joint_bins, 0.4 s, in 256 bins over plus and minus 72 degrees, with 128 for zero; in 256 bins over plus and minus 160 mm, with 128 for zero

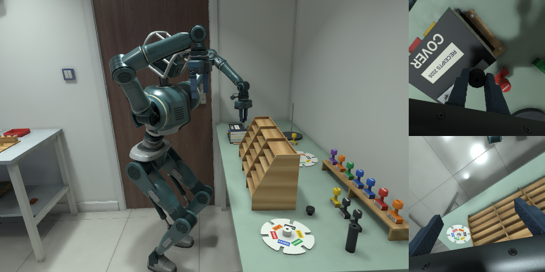R joints -8 136 37 88 -42 108 -154, 356 -323 415, 0 0 -100, 0 100 0, 110. L joints -18 139 0 118 -52 52 167, 377 354 121, 1 0 -100, 58 81 1, 24. Torso joints 291. Base. Camera 724 -1258 594, -34 88 -33, 94 35 -4

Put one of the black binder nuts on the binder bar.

128 128 128 128 128 128 128 255 126 126 130 128 125 129 119 0 128 128 128 128
